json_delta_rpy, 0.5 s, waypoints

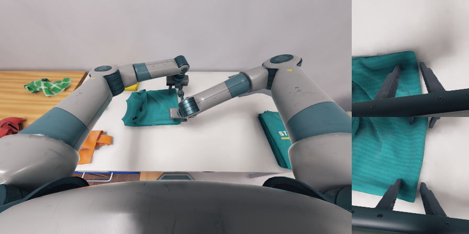R 512 -10 829, 40 16 -90, 14 -98 -11, 52. L 712 11 828, 20 14 -97, 11 -99 -12, 52. Base. Head 0 57. Camera 126 -1 1435, 54 0 -84, 0 -100 0

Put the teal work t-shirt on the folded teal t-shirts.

{"right": {"position": {"x": -0.1, "y": 0.5, "z": -7.6}}, "left": {"position": {"x": 0.4, "y": 0.4, "z": -10.0}}, "head": {"pan": -0.1, "tilt": 0.0}}
